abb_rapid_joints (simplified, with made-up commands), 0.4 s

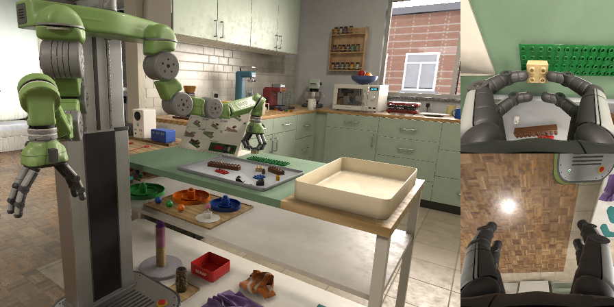R joints 36 -40 93 64 108 161 -18, 353 -394 114, 0 0 -100, 0 100 0, 126, tips 18 -74 147, 18 74 147, -18 74 147, -18 -74 147. L joints 78 26 45 29 133 131 -125, 195 720 50, 0 -7 -100, 100 1 0, 25, tips 18 20 132, 18 -21 131, -18 -14 129, -18 14 129. Torso joints 672. Base. Camera 1162 -743 407, -59 78 -21, 79 61 3
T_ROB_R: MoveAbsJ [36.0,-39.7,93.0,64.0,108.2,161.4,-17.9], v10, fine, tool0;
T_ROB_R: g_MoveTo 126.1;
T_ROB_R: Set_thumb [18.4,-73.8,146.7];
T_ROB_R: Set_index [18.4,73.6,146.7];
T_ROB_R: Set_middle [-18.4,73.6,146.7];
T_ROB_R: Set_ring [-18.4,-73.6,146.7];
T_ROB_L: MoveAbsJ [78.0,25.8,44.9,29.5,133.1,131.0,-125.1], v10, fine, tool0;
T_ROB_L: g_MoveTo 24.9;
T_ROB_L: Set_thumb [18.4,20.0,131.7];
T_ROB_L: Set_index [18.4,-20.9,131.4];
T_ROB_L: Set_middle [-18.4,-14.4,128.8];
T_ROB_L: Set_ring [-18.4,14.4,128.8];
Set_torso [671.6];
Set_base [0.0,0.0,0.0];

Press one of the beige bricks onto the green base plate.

T_ROB_R: MoveAbsJ [36.0,-39.7,93.0,64.1,108.2,161.4,-17.8], v10, fine, tool0;
T_ROB_L: MoveAbsJ [78.1,26.5,42.0,30.3,135.1,127.9,-123.3], v40, fine, tool0;
T_ROB_L: g_MoveTo 10.3;
T_ROB_L: Set_thumb [18.4,15.7,129.6];
T_ROB_L: Set_index [18.4,-13.9,128.5];
T_ROB_L: Set_middle [-18.4,-14.1,129.0];
T_ROB_L: Set_ring [-18.4,14.1,129.0];
Set_base [-0.1,-0.2,0.0];
